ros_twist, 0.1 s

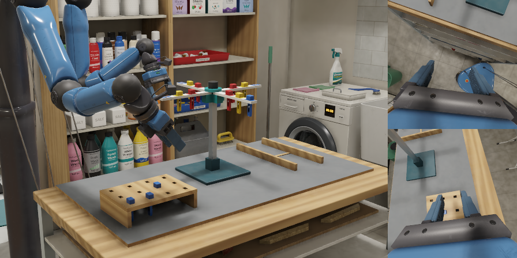R 588 -457 210, 46 45 -76, 70 -71 0, 42. L 422 196 197, 36 -16 -92, -60 -80 -9, 84. Base. Camera 843 -1802 612, -14 96 -26, 99 15 0

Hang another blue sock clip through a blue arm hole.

right_twist: {linear: {x: -0.144, y: -0.146, z: -0.103}, angular: {x: 0.10, y: -0.09, z: 0.04}}
right_gripper: {position: 0.042}
left_twist: {linear: {x: 0.000, y: 0.000, z: 0.000}, angular: {x: 0.00, y: 0.00, z: 0.00}}
left_gripper: {position: 0.084}
cmd_vel: {linear: {x: 0.000, y: 0.000}, angular: {z: 0.00}}
